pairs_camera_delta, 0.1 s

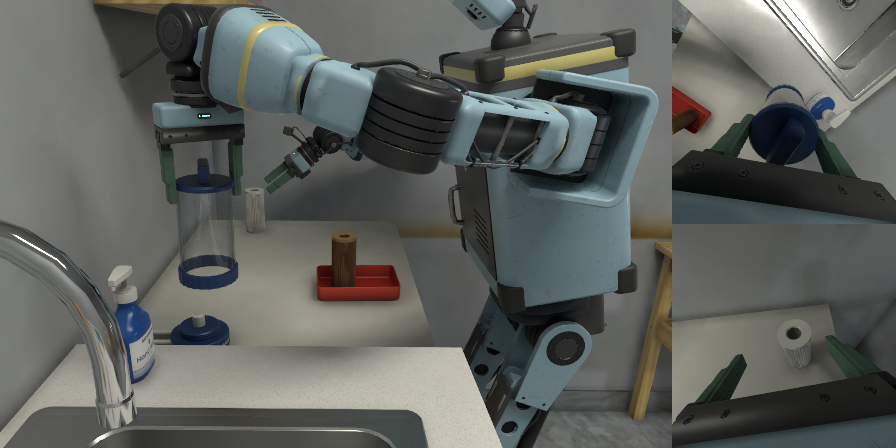R -187 -115 1487, -79 61 5, -17 -30 94, 110. L -186 -48 739, -1 94 33, -86 16 -48, 80. Base. Camera 1369, 1 -95 -32

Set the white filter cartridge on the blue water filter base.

R: position x=-3 y=+2 z=+2 rotation rx=+0.1 ry=-0.1 rz=+0.0 | L: position x=+0 y=+0 z=+0 grip=-10 | base forward=+0 left=+0 turn_left=+0.0
